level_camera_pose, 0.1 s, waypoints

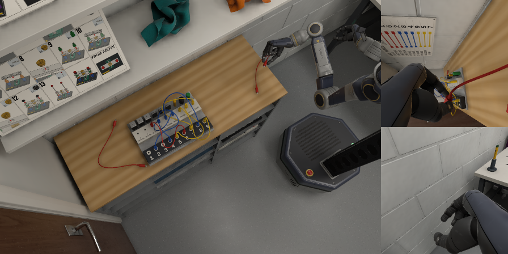R 705 1247 888, -57 74 36, 50 -3 86, 12, tips 15 28 124, 15 66 125, 7 44 74, -10 40 66, -21 39 59. L 362 1262 754, -40 65 -65, 89 13 -43, 1, tips 15 -36 124, 16 -60 126, 7 -45 63, -10 -43 56, -22 -42 51. Base. Camera 1444, 1 95 32, 100 -1 0
R676812472443574536550497586012t500500500i500500500m500500500r500500500l500500500 L591816439460565435589513457001t500500500i500500500m500500500r500500500l500500500 B500500500

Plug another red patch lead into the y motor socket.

R659819467435574516522499597012i499501500 L587805437440563451572517433000t501491497i501509497l501501500 B500499500
